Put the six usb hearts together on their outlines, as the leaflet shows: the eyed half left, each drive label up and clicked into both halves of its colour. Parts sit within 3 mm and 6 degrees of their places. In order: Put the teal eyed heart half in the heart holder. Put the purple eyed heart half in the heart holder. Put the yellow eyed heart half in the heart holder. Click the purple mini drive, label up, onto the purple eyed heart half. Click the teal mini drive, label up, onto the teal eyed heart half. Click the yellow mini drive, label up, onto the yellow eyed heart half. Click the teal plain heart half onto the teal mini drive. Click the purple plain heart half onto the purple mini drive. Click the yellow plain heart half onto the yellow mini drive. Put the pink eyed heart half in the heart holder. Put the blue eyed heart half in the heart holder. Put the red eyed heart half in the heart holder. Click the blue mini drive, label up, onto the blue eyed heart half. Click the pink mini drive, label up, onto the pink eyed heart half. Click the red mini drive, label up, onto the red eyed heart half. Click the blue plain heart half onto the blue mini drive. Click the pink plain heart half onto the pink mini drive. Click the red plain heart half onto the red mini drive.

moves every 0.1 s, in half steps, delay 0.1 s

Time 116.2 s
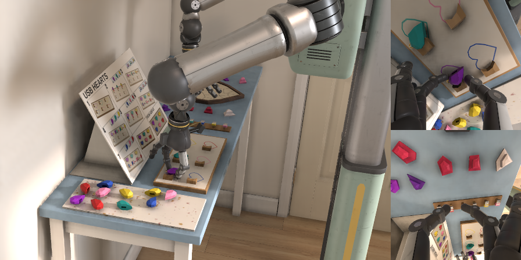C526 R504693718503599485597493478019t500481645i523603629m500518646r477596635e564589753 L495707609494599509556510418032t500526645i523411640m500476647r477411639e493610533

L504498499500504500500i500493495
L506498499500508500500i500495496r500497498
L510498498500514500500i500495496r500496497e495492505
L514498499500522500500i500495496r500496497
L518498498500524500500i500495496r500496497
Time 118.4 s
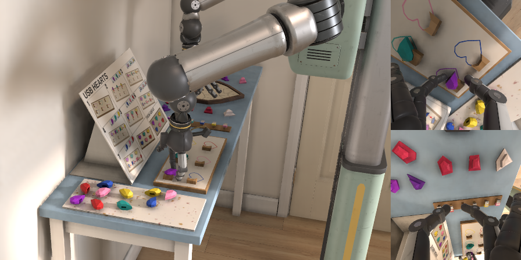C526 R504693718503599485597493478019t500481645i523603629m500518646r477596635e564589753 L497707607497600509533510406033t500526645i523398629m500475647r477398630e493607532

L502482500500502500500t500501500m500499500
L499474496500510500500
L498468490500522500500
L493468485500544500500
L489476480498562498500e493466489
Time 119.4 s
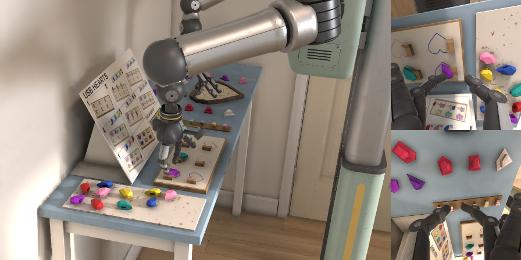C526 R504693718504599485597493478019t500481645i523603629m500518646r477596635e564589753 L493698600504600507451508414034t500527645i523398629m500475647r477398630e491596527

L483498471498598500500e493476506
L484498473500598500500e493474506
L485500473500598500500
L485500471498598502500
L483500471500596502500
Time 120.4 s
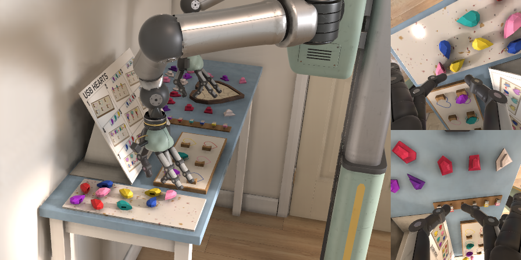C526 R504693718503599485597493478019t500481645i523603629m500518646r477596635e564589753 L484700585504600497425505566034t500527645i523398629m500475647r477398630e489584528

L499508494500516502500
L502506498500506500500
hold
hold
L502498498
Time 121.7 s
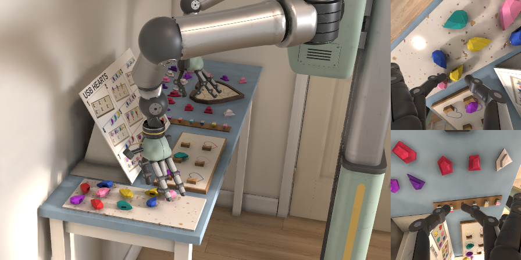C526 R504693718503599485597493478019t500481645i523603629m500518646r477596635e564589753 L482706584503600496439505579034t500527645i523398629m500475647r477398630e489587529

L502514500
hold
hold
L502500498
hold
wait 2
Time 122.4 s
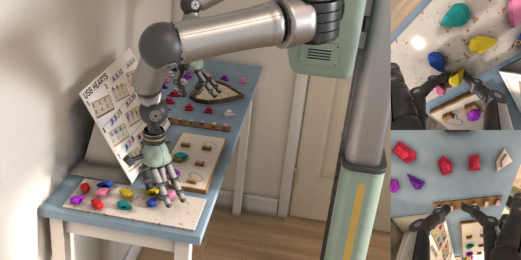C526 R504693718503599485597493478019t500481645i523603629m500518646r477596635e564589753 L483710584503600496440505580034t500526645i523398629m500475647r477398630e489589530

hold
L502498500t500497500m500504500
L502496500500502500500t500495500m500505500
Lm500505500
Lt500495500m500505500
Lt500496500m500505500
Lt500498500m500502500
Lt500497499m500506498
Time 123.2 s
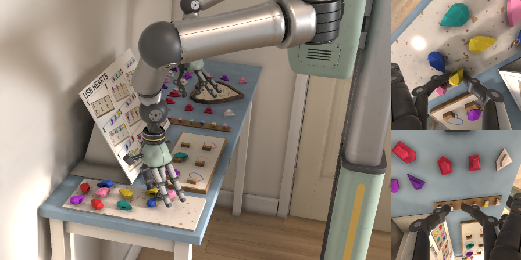C526 R504693718504599485597493478019t500481645i523603629m500518646r477596635e564589753 L483709584503600496440505580024t500521645i523398629m500480647r477398630e488589530

Lt500493497i500503503m500512495r500503503
Lt500490496i500507506m500517493r500507506
Li500507506r500508506
Lt500490497i500507506r500507506
Li500507505r500506505
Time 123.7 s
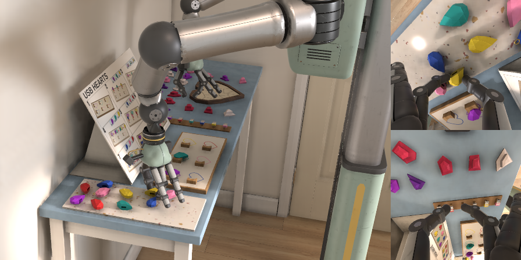C526 R504693718503599485597493478019t500481645i523603629m500518646r477596635e564589753 L483709584503600496440505580021t500520644i523403635m500482646r477405635e488589530

Li500506504r500507504
L502492498i500505503r500505504
L502482500i500505503
L503470503500496500500i500506503
L506462509500488500500i500506503
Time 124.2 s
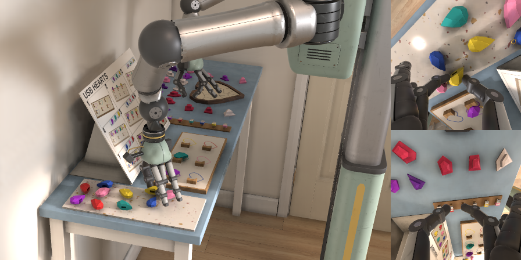C526 R504693718504599485597493478019t500481645i523603629m500518646r477596635e564589753 L483707584503600496440505580021t500520644i523412640m500482646r477414642e489588529

L509460521500474500500i500505503
L512464536500456500500i500505503
L518476553500436500500
L524486568500420500500e488516546
L526490576500410500500e488520554
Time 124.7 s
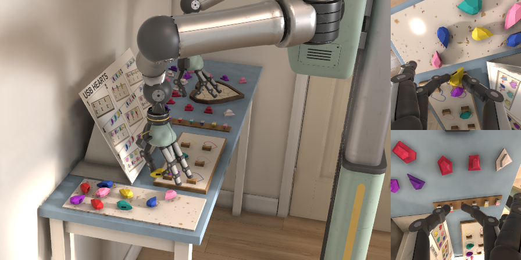C526 R504693718503599485597493478019t500481645i523603629m500518646r477596635e564589753 L486698594505600498413505549021t500520644i523420644m500482646r477413642e487586532

L526490578500408500500
L528492578500406500500
L526494576500406502500
L526496576500406502500
L528496578500406500500
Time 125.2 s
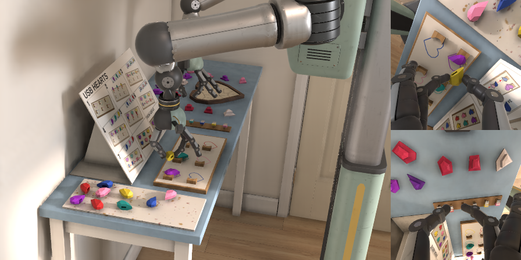C526 R504693718503599485597493478019t500481645i523603629m500518646r477596635e564589753 L493697616505600502407505464021t500520644i523420645m500482646r477413642e485593546

L528498578502406500500e500510570
L527502580502404502500e501504576
L526504578500406502500e505508577
L528506578500404500500e511512582
L528504576500406502500e515506583
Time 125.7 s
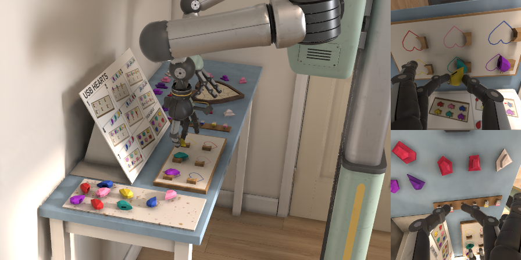C526 R505693718504599485597493478019t500481645i523603629m500518646r477596635e564589753 L500697639502600505471505405021t500520644i523420645m500482646r477413642e486598565

L527506574502408502500e519506582
L524510570502414502500e523514575
L522514561502426502500e524508568
L517516545502444500500e523510554
L511518528500462500500e520518534
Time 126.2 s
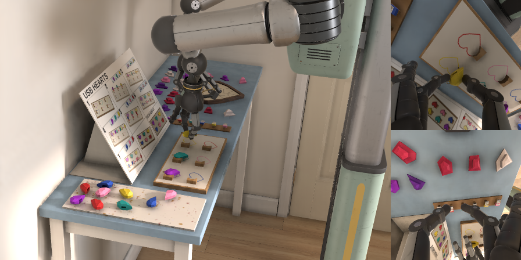C526 R504693718503599485597493478019t500481645i523603629m500518646r477596635e564589753 L506700658498600505546505412021t500520644i523420645m500482646r477413642e491600587

L507518511500480500500e513516520
L502512502
L502506498502500502500
hold
hold
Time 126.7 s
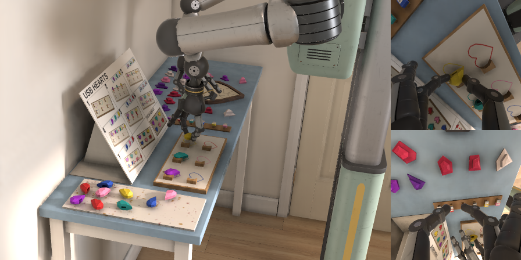C526 R504693718503599485597493478019t500481645i523603629m500518646r477596635e563589753 L507704661497600504558505418021t500520644i523420645m500482646r477413642e494603591

hold
hold
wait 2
L502508498
L503516495500502500500
L503516495
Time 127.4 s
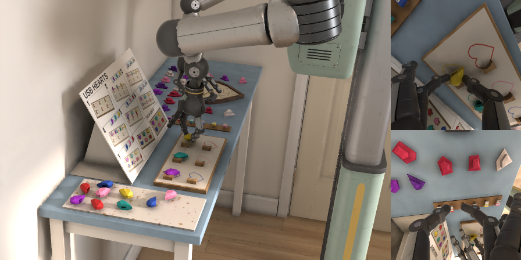C526 R504693718503599485597493478019t500481645i523603629m500518646r477596635e564589753 L507706661497600505557505418021t500520644i523420645m500482646r477413642e494604591

L499510496500502500500t500492497m500511496
Lt500497499m500504499r500499500
L502500498t500501500m500499500
hold
Lt500501500
Lt500501500m500499500
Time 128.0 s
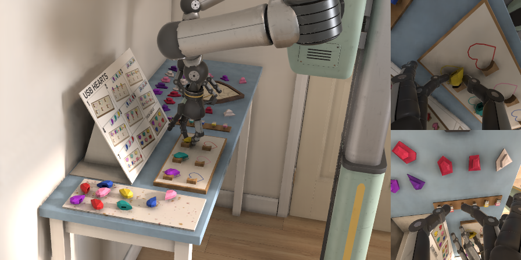C526 R504693718503599485597493478019t500481645i523603629m500518646r477596635e564589753 L507708660497600504556505418024t500522645i523420645m500480646r477413641e494605591

Lt500504500m500497500
Lt500504500
Li500499499r500499500
Li500496498r500499499
Lr500498499
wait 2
L502498498500504500500
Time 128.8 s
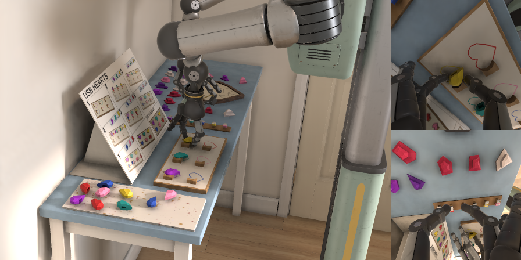C526 R504693718503599485597493478019t500481645i523603629m500518646r477596635e564589753 L507708660497600504556505418031t500525645i523417643m500477646r477413641e494605591

L503498497500510500500
L510498498500518500500i500496498r500497498
L516498498500524500500i500489493m500499500r500494495
L518498496500526500500i500486490
L514498491500522500500
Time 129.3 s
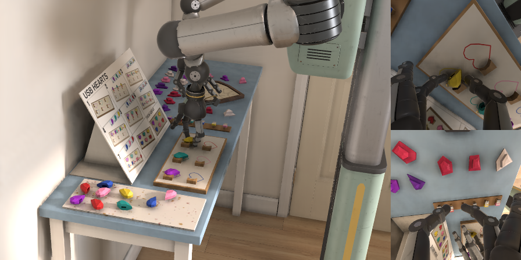C526 R504693718503599485597493478019t500481645i523603629m500518646r477596635e564589753 L509708660498600505545505411031t500526645i523412641m500477646r477409639e494605592

L509498488500516500500i500492494r500489491
L504498489500510500500i500494495
L497498488500506500500
L493498489r500493494
L492500492i500498498
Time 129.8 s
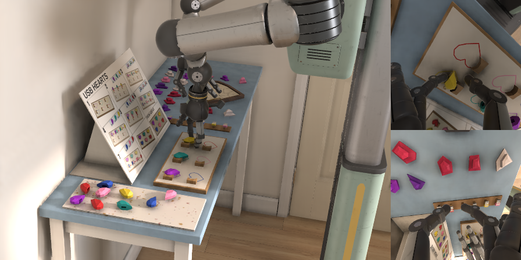C526 R504693718503599485597493478019t500481645i523603629m500518646r477596635e564589753 L510708658498600505533505406032t500526645i523399631m500476646r477401633e493604590

L494500493i500499499r500497497
L497498495r500499499
hold
L503498503
L506498507
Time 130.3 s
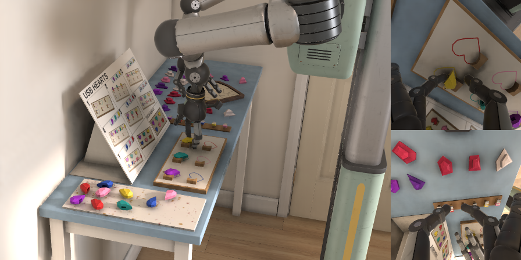C526 R504693718503599485597493478019t500481645i523603629m500518646r477596635e564589753 L509708657499600505532505405033t500526645i523398629m500475646r477397629e493603589

hold
L502498500
hold
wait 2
R499500496 L502490498
R497500495 L502482498
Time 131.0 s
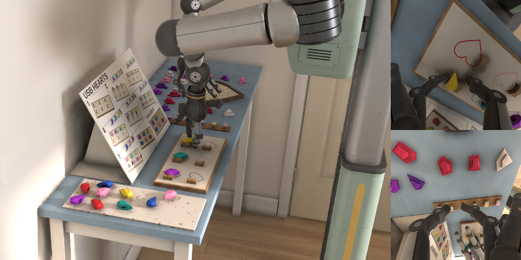C526 R504693718503599485597493478019t500481645i523603629m500518646r477596635e564589753 L509708658499600505532505406033t500526645i523398629m500475646r477397629e493604590

R494500493 L498472490e492482494
R490500492 L493466477e485474481
R487502489 L486464456500502500500e478474460
R484504485 L481466435500504500500e474476440
R480506484 L472470414500504500500e471474418
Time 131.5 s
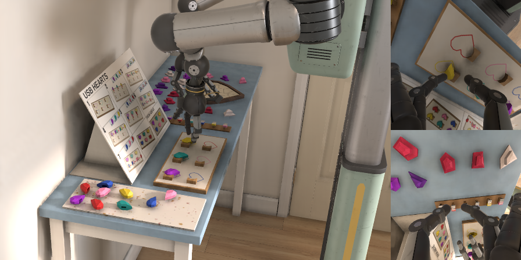C526 R502694717504599485597493478019t500481645i523603629m500518646r477596635e561590752 L507700653498600505532505405033t500526645i523398629m500475646r477397629e490598585

R478508485 L465478399500504500500e474474403
R476510485 L463482392500504500500e480472396
R476510485 L462482390500506500500
R478512485 L464484389500506498500
R478514486500502500500 L462486388500506498500
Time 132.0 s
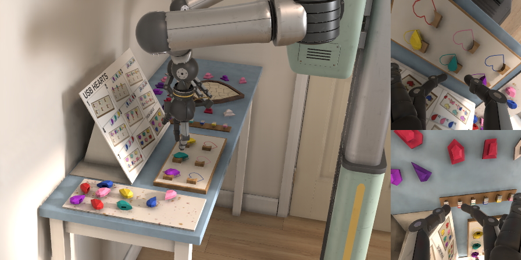C526 R495697713504599485597493478019t500481645i523603629m500518646r477596635e554592748 L498694627498600505527506404033t500526645i523398629m500475646r477397629e484591558

R478514486 L462490388
R481512488 L462494390500504500500e522480399
R488512491 L464498387498506500500e527478403
R492512492 L464500389500506500500e534480408
R492510494 L464500389500506500500
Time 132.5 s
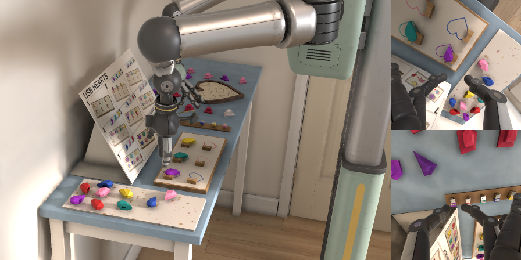C526 R490701710504599485597493477019t500481645i523603629m500518646r477596635e548595744 L487692596499600505523505403033t500526645i523398629m500475646r477397629e489585527

R495508495 L463502392500504500500
R500506498 L467502403500504500500
R502504500 L473500420
R502502500 L481498443498502500500
R502502500 L490498465
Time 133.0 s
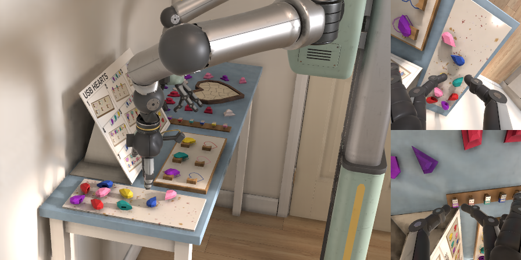C526 R488704709504599485597493477019t500481645i523603629m500518646r477596635e547596743 L477693569499600506518506402033t500526645i523398629m500475646r477397629e501582505

L496500484
R502500502 L499500496500500500500
L502498500
hold
hold
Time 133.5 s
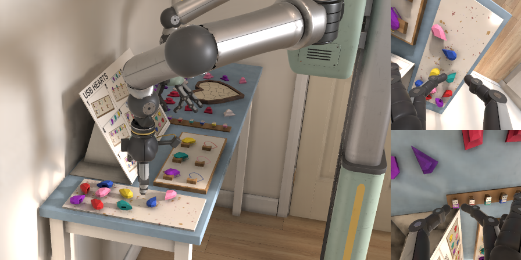C526 R488704709504599485597493477019t500481645i523603629m500518646r477596635e546596743 L476693565499600505518505402033t500526645i523398629m500475646r477397629e503582503

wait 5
L502500502
hold
hold
hold
R502506500
R504516499498498500500
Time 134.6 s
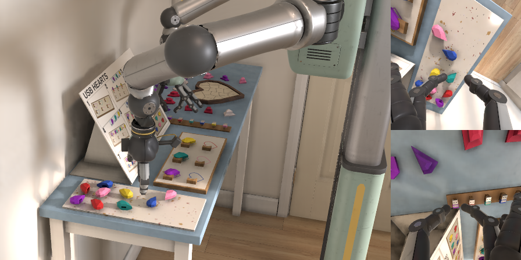C526 R488704709504599485597493477019t500481645i523603629m500518646r477596635e547596743 L476693565499600505518505402033t500526645i523398629m500475646r477397629e503582503

R504524499 L502498500
R502526500
R502518500
R502510500
hold
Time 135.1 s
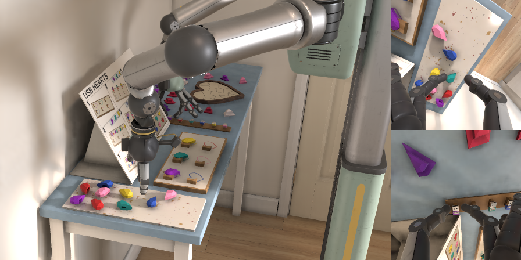C526 R489710709504599484597493478019t500481645i523603629m500518646r477596635e546599741 L476693565499600505518505402033t500526645i523398629m500475646r477397629e503582503

hold
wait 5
R502500500
R502502500
hold
hold
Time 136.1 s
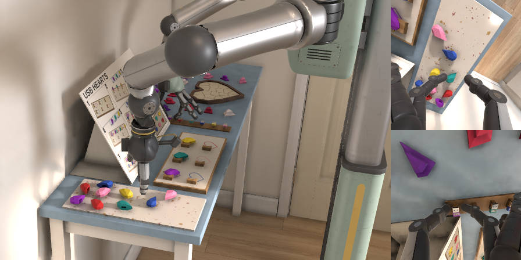C526 R489711709504599484597493478019t500481645i523603629m500518646r477596635e546600741 L476693565499600505518505402033t500526645i523398629m500475646r477397629e503582503

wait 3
Rt500500501
hold
hold
R503498497t500503500m500497500r500507494
R503498495502498500500t500505500m500496500
Rt500501499m500495500
Rt500501499m500495500
Rm500495500
Rm500495500
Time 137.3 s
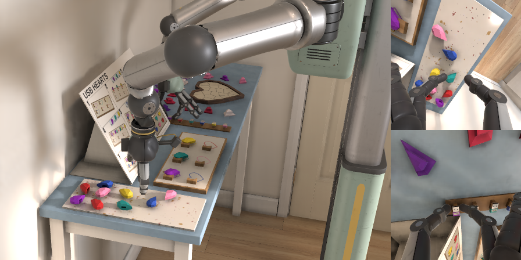C526 R488711709504599485597493479014t500481645i523603629m500513646r477601631e545600741 L476693565499600505518505402033t500526645i523398629m500475646r477397629e503582503

Rt500501500m500495500
R502498500m500495500
R502490500t500503499m500497498
R502482500t500508497i500496504m500491495r500499500
R506468501t500512495i500494505m500485492r500496503e502480508
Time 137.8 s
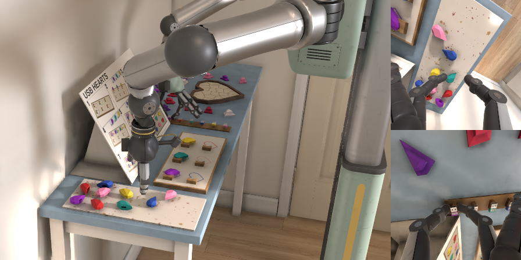C526 R489710709504599485597493479011t500480645i523603629m500508647r477601631e545600741 L476693565499600505518505402033t500526645i523398629m500475646r477397629e503582503

R515456501t500512496i500494505m500485493r500493505e509472514
R530450497i500494505r500494505
R545454490i500494505r500496503
R551466470502500500500i500494505
R546478448i500494504m500486493r500499501
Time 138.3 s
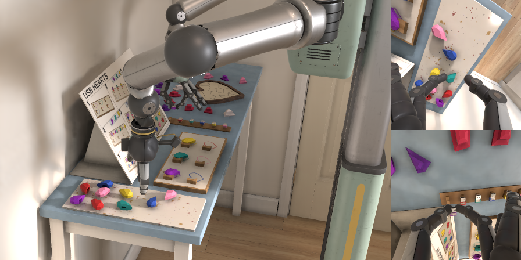C526 R495700708504599485597493478003t500484644i523595635m500505645r477591639e551593746 L476693565499600505518505402033t500526645i523398629m500475646r477397629e503582503

R529490420502500500500i500496503r500499501
R511498397
R499502379502500498500t500510496i500497502
R495504378503500497500i500499501e424520437
R494504376e425518431
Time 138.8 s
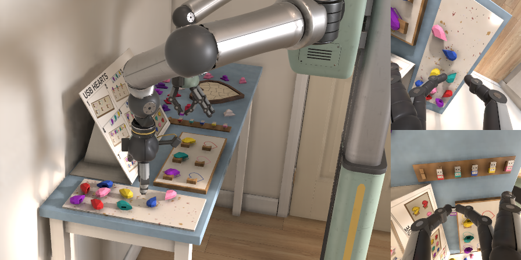C526 R501697685504599487597493478003t500484644i523589640m500505645r477589640e545596742 L476693565499600505518505402033t500526645i523398629m500475646r477397629e503582503

R495504378502500500500e427518422
R496504378502500500500e431522413
R496504378502500500500
R495504380502500500500
R495506382e446508398
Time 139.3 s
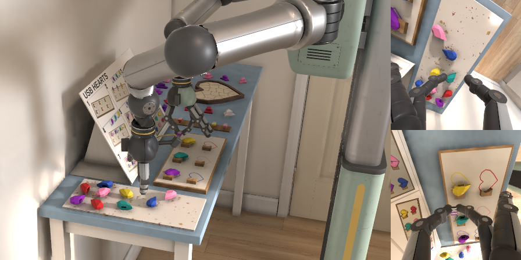C526 R499699651505599490597493478006t500484644i523588641m500507646r477589640e526602719 L476693565499600505518505402033t500526645i523398629m500475646r477397629e503582503

R494512395502500502500e452498398
R493518409e464502406
R494526431
R495530450
R497526470
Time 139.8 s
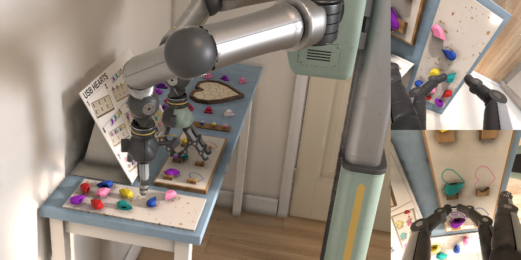C526 R497703623505600492597493478006t500484644i523588641m500508646r477589640e515604694 L476693564499600506518506402033t500526645i523398629m500475646r477397629e503582503

R497520480
R499514488
R501506494
R502504500500500500500
hold
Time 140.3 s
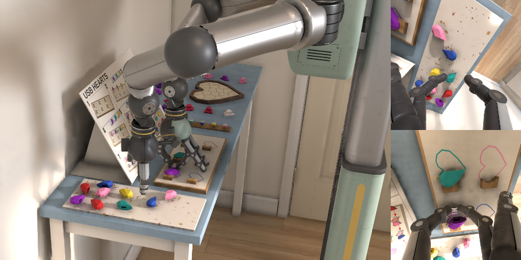C526 R495708618505600492597494478006t500484644i523588641m500508646r477589640e515607687 L476693565499600505518506402033t500526645i523398629m500475646r477397629e503582503

hold
hold
hold
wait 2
R504498501
R504494501t500509497
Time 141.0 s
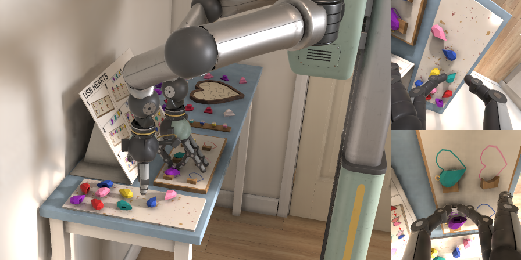C526 R495708618504600492597494478006t500484644i523588641m500508646r477589640e515607687 L476693565499600505518506402033t500526645i523398629m500475646r477397629e503582503

R502494502m500482491
hold
hold
hold
hold
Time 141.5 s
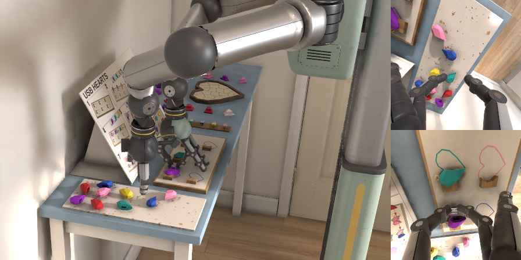C526 R496708618505600492597493478007t500483645i523588641m500508646r477589640e515607687 L476693565499600505518506402033t500526645i523398629m500475646r477397629e503582503

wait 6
R503498503
hold
hold
hold
R502500502
hold
hold
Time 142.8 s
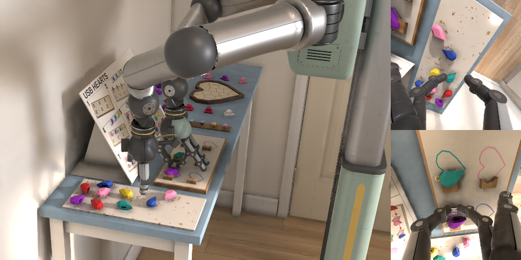C526 R496708618505600492597493478007t500483645i523588641m500508646r477589640e515607687 L476693565499600505518506402033t500526645i523398629m500475646r477397629e503582503

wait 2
R503496497496500501500
R503496493492500502500
R503496493492500502500
R502496491493500504500
R503498493495498503500
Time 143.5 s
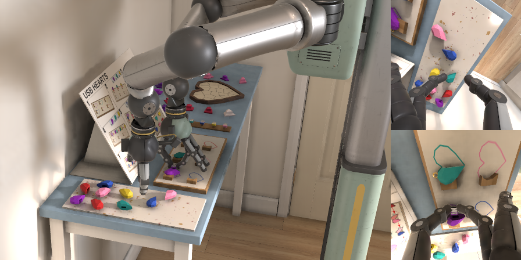C526 R496707616504599487597493478007t500483645i523588641m500508646r477589640e515607689 L476693565499600505518506402033t500526645i523398629m500475646r477397629e503582503

R501502496
R501502496498500500500
R501502496
R502500498496500501500
R502500498496500501500
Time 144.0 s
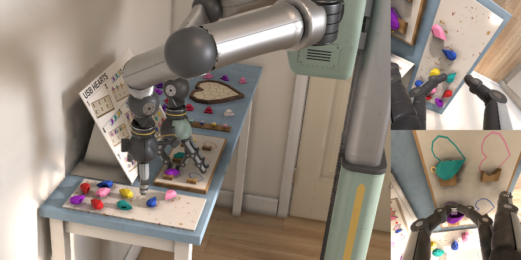C526 R495708614503599485598494479007t500483645i523588641m500508646r477589640e516608690 L476693565499600505518506402033t500526645i523398629m500475646r477397629e503582503

R502498498
R502498500498500500500
hold
hold
hold
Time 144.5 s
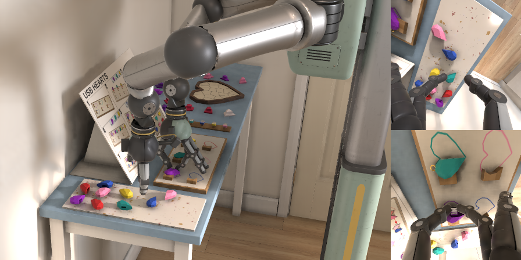C526 R495708614503598483598494479006t500483645i523588641m500508646r477589640e516609691 L476693565499600505518506402033t500526645i523398629m500475646r477397629e503582503

R502500498494500501500t500514494i500502499m500479489
R501500494488498503500t500523488i500503498m500466477r500501499
R499500488490498502500t500530483i500502498m500458467
R498498482492498502500i500501500r500499500
R499498476r500497502
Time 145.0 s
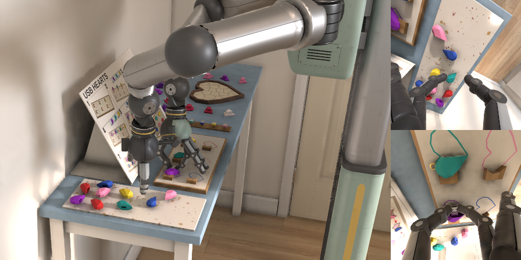C526 R495708614501597478598494480005t500485644i523589640m500507646r477589640e517610693 L476693565499600505518505402033t500526645i523398629m500475646r477397629e503582503

R497498470i500496503m500457467r500495503
R498496466i500495503m500458467r500495503
R497496462
R497496462i500500499
Rt500522489i500501499m500465477
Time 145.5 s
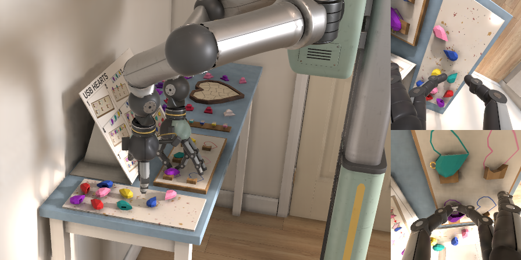C526 R495709613501598478598494480004t500486643i523584642m500508646r477584643e517610692 L476693566499600505518505402033t500526645i523398629m500475646r477397629e503582503

R500496471t500508497m500487494
R501496479t500499500i500500501m500499500r500501500
R503496485m500499500
R504500501t500499500m500499499
R502498502t500499500m500500499r500500499
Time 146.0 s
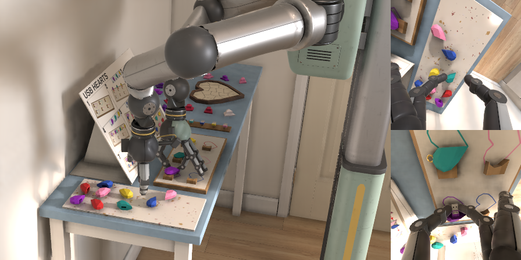C526 R495708611501597477598494481008t500484643i523587642m500510647r477585642e517610693 L476693564499600505518506402033t500526645i523398629m500475646r477397629e503582503

R502496502t500497500m500502499r500502498
R502496502t500497500
R503498503t500497500r500502499
R503498503r500504498
R503498503t500499500
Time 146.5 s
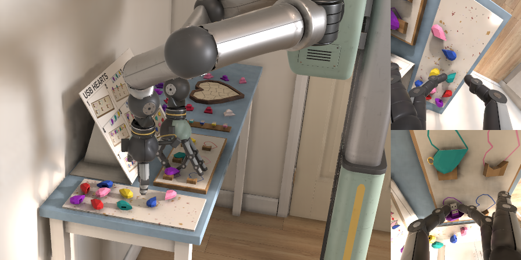C526 R495708612501597476598494481013t500481643i523585642m500512646r477583644e517610694 L476693564499600505518506402033t500526645i523398629m500475646r477397629e503582503

Rt500501500
Rt500501500i500501499r500503498
Rt500500501i500504497m500505501r500511492
Rt500499501i500511492r500510493
Rr500514489
